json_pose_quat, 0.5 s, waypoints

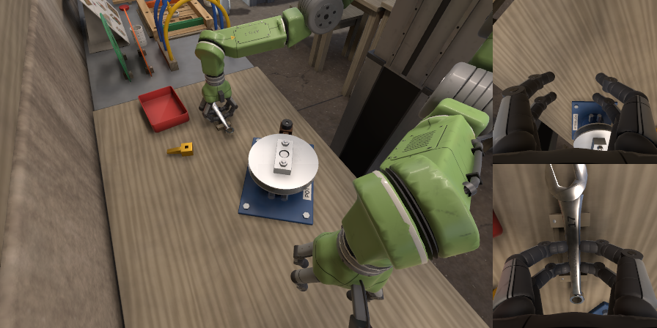R 397 -296 809, 0 0 -100, -100 7 0, 13, tips 18 -16 130, 18 13 130, -18 14 130, -18 -14 130. L 470 317 976, 0 0 -100, 78 -63 0, 62, tips 18 39 147, 18 -39 146, -18 -39 146, -18 39 146. Base. Camera 631 332 1416, -29 -52 -80, -88 48 0
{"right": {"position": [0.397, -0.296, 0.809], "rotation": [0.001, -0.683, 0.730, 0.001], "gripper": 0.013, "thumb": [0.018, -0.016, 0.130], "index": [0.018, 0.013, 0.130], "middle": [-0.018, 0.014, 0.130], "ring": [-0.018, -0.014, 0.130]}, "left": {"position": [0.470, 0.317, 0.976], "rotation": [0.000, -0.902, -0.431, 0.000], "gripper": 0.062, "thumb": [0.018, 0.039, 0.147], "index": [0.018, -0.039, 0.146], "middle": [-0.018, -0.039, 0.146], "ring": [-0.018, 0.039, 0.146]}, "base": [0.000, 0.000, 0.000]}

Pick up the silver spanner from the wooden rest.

{"right": {"position": [0.397, -0.296, 0.829], "rotation": [0.002, -0.679, 0.735, -0.001], "gripper": 0.000, "thumb": [0.018, -0.009, 0.126], "index": [0.018, 0.001, 0.123], "middle": [-0.018, 0.001, 0.123], "ring": [-0.018, -0.001, 0.123]}, "left": {"position": [0.470, 0.317, 0.975], "index": [0.018, -0.039, 0.147], "middle": [-0.018, -0.039, 0.147], "ring": [-0.018, 0.039, 0.147]}, "base": [0.001, 0.000, 0.000]}
